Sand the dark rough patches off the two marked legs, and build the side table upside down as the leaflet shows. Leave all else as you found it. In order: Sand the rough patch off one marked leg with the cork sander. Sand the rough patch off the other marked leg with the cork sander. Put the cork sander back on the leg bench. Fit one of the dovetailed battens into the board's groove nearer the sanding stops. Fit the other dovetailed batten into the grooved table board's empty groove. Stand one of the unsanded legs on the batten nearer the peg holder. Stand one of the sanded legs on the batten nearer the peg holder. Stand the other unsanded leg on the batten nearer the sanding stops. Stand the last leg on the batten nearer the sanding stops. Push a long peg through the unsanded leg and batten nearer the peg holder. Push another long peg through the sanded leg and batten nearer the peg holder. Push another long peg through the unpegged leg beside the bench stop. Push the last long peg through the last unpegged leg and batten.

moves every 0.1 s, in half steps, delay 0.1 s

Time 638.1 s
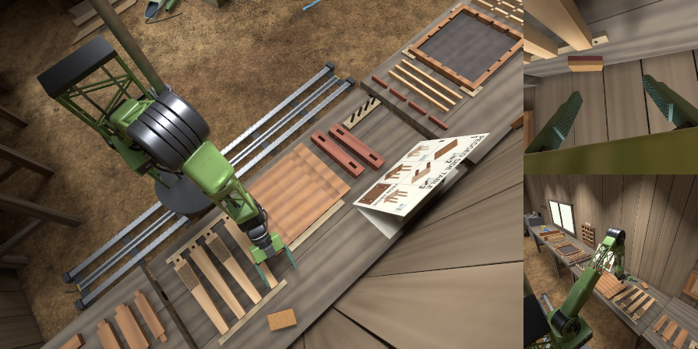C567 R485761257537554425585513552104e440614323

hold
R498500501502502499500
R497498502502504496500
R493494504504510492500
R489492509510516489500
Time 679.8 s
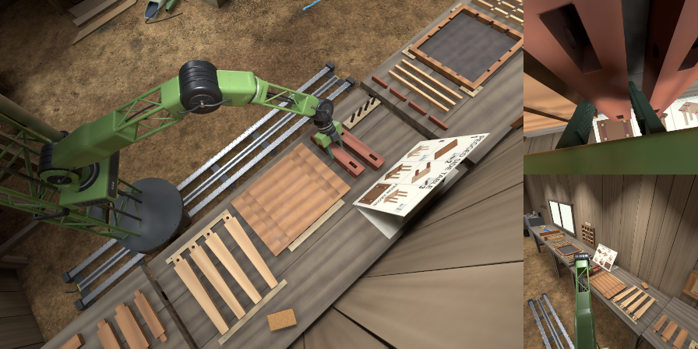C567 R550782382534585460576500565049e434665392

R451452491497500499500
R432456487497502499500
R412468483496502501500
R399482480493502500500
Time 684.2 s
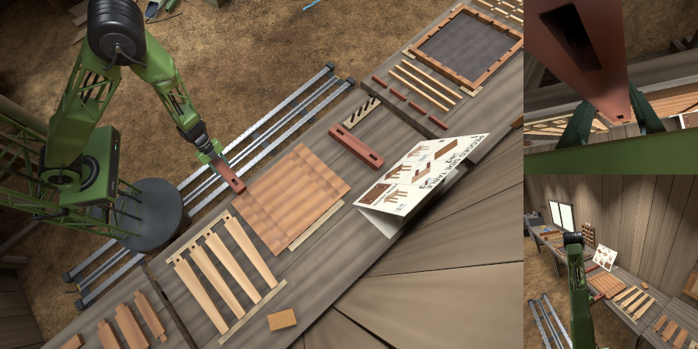C567 R425779369533585460577500563049e401610394

R508498490
R504498495
hold
hold
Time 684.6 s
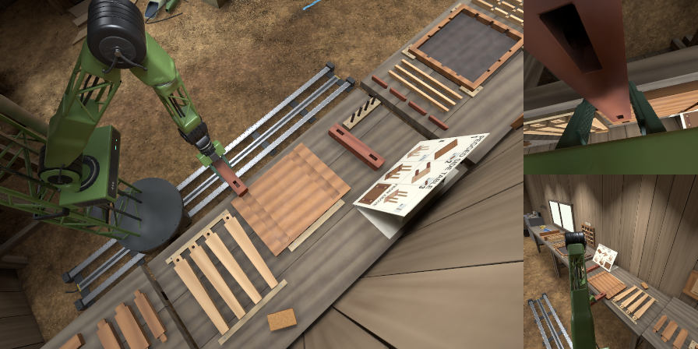C567 R426779367533585459577500563049e401610392

hold
R504498495
R510498486
R521498474
R531498463
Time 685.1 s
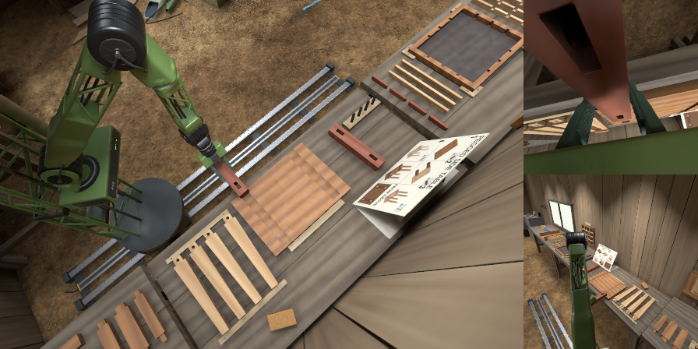C567 R428779365533585459577500563049e402610391

R541500449
R550500438
R559498430
R560498427
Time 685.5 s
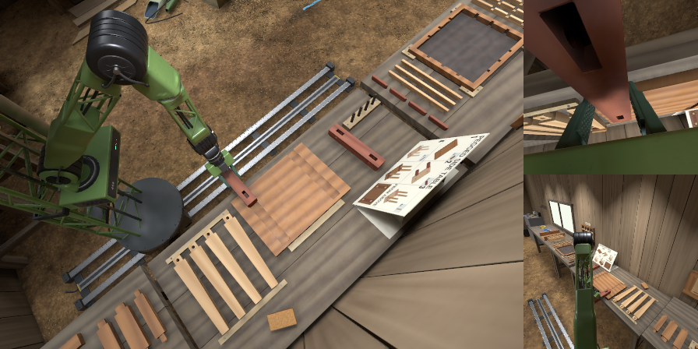C567 R438780353533585460577500563050e404611380

R560498424
R560498424
R560498424
R562498426
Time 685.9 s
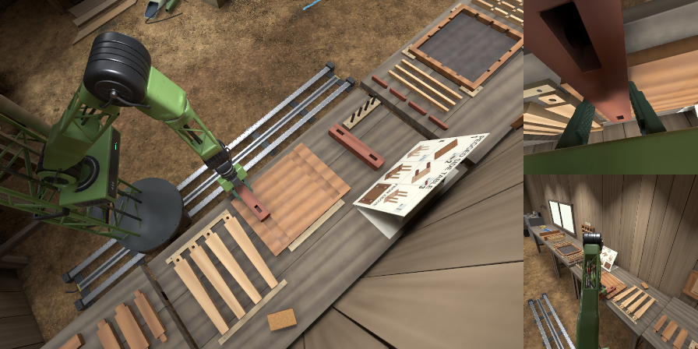C567 R451780337533585460577500563050e406612365

R562498426
R559496430
R550498441
R540498452
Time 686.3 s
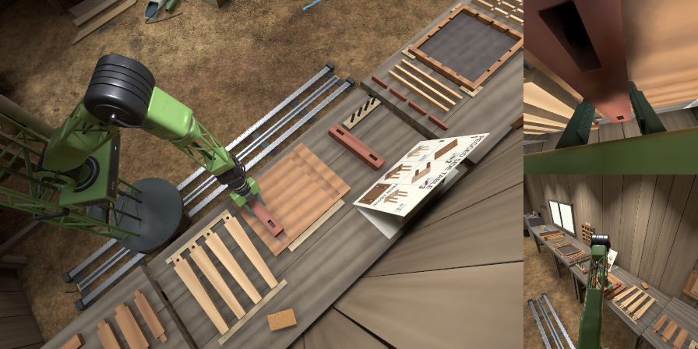C567 R464780321533585460577500563050e408615352

R527496465
R518496476
R510496489
R506498494
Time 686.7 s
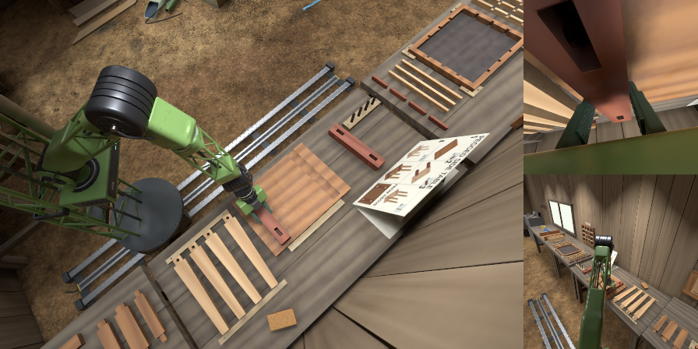C567 R470780314533585460577500563050e409617346

hold
R505498497
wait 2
R503500498499500498526
R502500499
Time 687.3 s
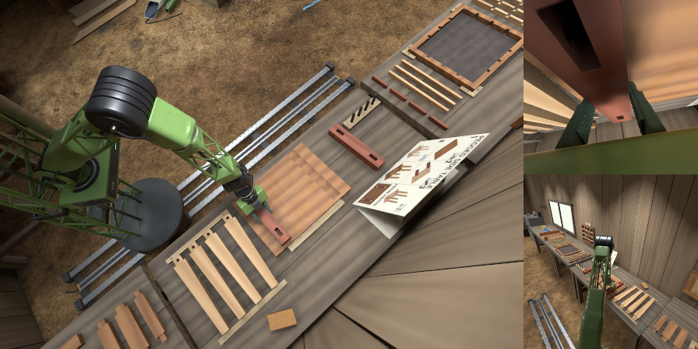C567 R470780314533585460577500564049e409617346

R500500500
hold
hold
hold
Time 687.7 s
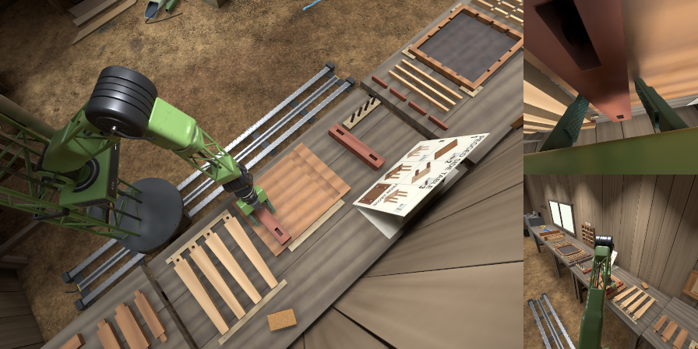C567 R470780314533585459577500563076e409617346

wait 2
R498494504
R494484509
R491470515
R489460524
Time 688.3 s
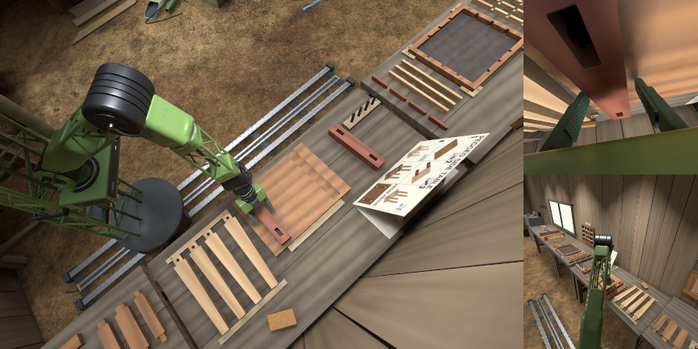C567 R469777315534585459577500563076e408616346

R498452537
R513448549498500501500
R534456559496498501500
R552464569494496499500
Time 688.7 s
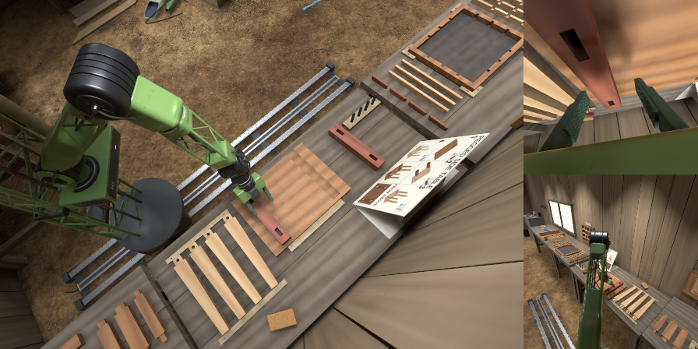C567 R470767324533585459577501564076e402608353

R565474570493496497500
R571482568492496498500
R576488568490496499500
R578490568492496498500
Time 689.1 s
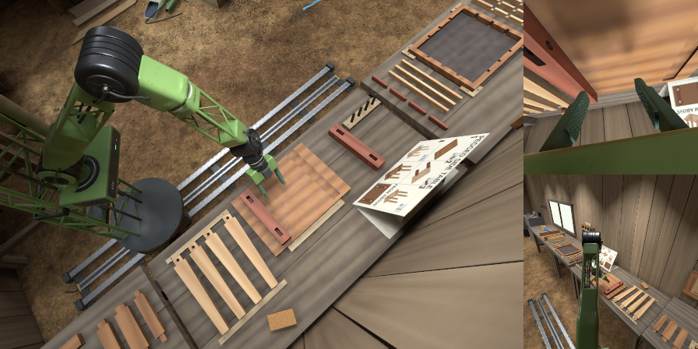C567 R485762339535582455575504566076e403609366

R579492565493498497500
R581494564493498497500
R579494565494498499500
R579498565
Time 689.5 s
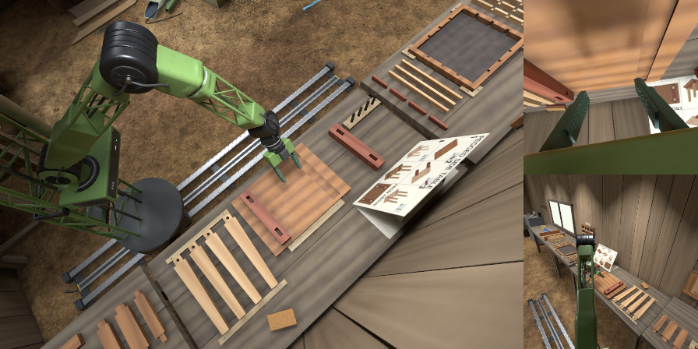C567 R502760354537579451574506567076e409616377

R582500563497500499500
R582500563
R581502564500500500500
R581502562502500499500
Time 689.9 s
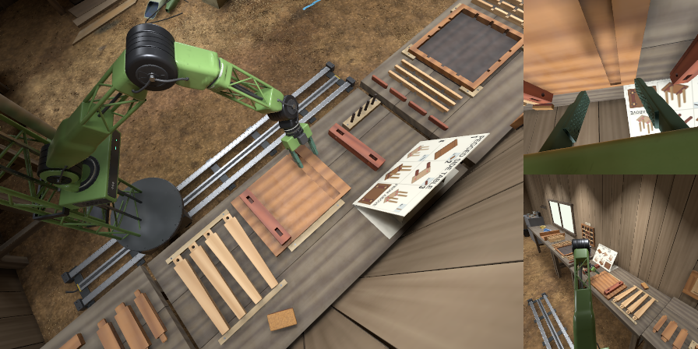C567 R520760368536579450574508566076e415627386

R582506563504500499500
R583508561506500498500
R583510561506500498500
R583512561507500500500
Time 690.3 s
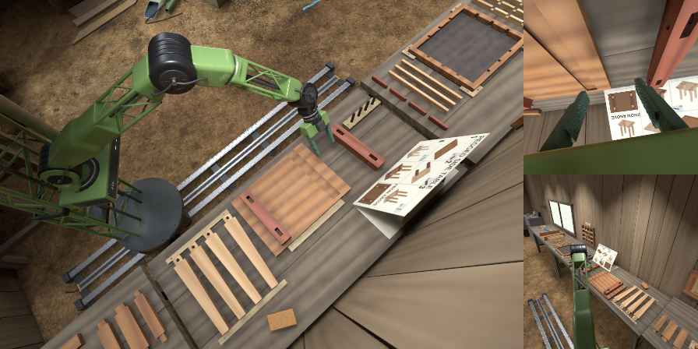C567 R538761382536580452575506566076e422640393

R582514556509500499500
R578518549508498497500
R571524539508498497500
R563528530506498498500
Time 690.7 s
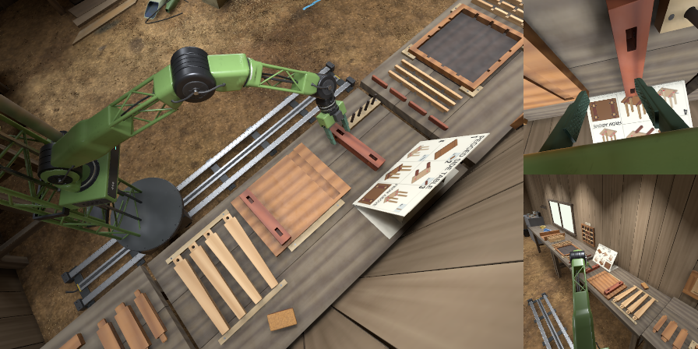C567 R555764394536583457575502567076e430658399

R549526516
R532520508
R518510502
R507506500
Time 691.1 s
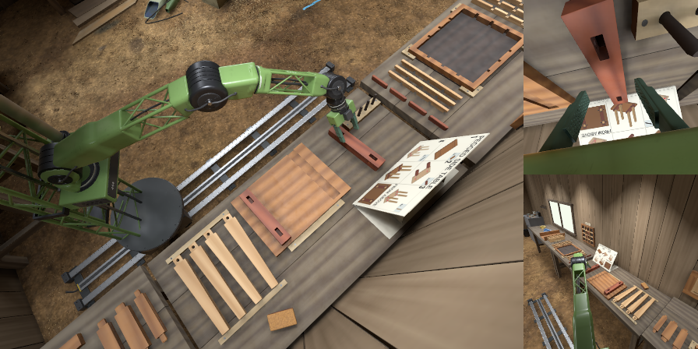C567 R564769397536584459574501567076e435674400

hold
R500500500
hold
hold
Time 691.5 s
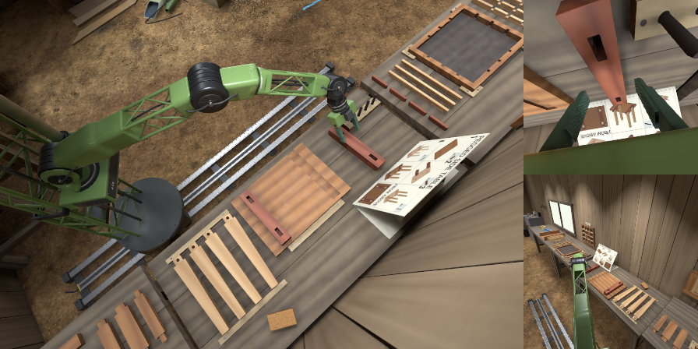C567 R565770397536584459574500567076e436676400

hold
hold
hold
R499500498
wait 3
R504506495
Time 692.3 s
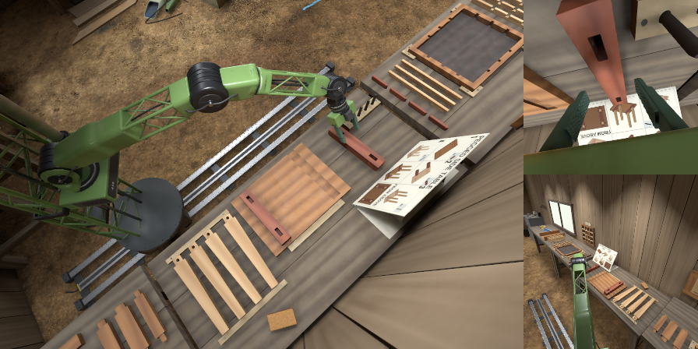C567 R565770397537584459574500567076e436676400

R510514489
R516528485
R518536481
R521540477
